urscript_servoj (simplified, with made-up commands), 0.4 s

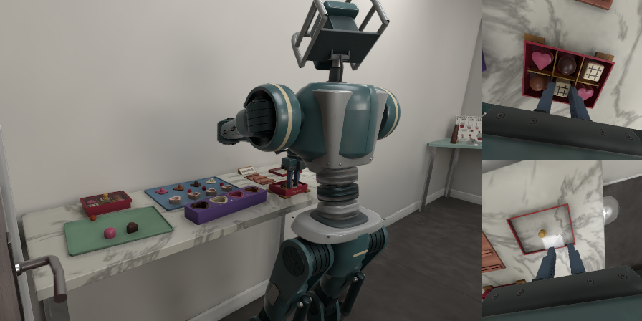R joints 71 46 -70 73 -104 91 17, 548 -331 963, 0 0 -100, 14 -99 0, 24. L joints 74 -6 -97 92 74 -86 108, 314 -121 917, 0 0 -100, 14 -99 0, 28. Torso joints 465. Base. Camera -606 690 1331, 83 -50 -25, -51 -86 3
right: servoj([1.2317, 0.8051, -1.2291, 1.2780, -1.8153, 1.5893, 0.2910])
right: rq_move(199)
left: servoj([1.2943, -0.1062, -1.6923, 1.6030, 1.2881, -1.4952, 1.8809])
left: rq_move(189)
set_torso([0.465])
set_base([0.000, 0.000, 0.0000])

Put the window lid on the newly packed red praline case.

right: servoj([1.2158, 0.6759, -1.2541, 1.1879, -1.8548, 1.5452, 0.3312])
left: servoj([1.3120, -0.1067, -1.6696, 1.6178, 1.3059, -1.5192, 1.8876])
left: rq_move(182)
